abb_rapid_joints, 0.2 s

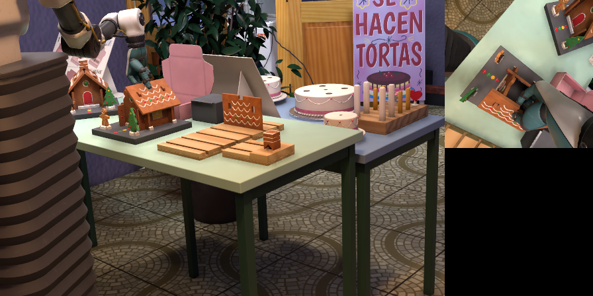R joints 45 -13 53 -15 -100 -55, 534 -168 142, -30 -60 -74, 36 64 -68, 2, tips 14 37 124, 22 53 125, 3 54 125, -9 40 59, -21 38 54. Torso joints 454. Base. Camera -1359 -1033 536, 91 30 -29, 29 -95 -7
MoveAbsJ [44.7,-12.9,53.0,-14.7,-100.3,-54.9], vmax, fine, tool0;
g_MoveTo 2.1;
Set_thumb [13.8,36.5,123.9];
Set_index [22.2,53.3,125.4];
Set_middle [3.3,53.9,125.3];
Set_ring [-9.4,40.2,59.0];
Set_little [-20.8,37.9,54.0];
Set_torso [454.2];
Set_base [0.0,0.0,0.0];

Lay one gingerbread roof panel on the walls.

g_MoveTo 2.4;
Set_thumb [14.6,34.4,124.0];
Set_index [23.6,54.8,125.4];
Set_middle [6.1,55.0,125.3];
Set_ring [-9.5,40.3,58.7];
Set_little [-20.7,39.0,54.0];
Set_base [0.0,-0.1,0.0];
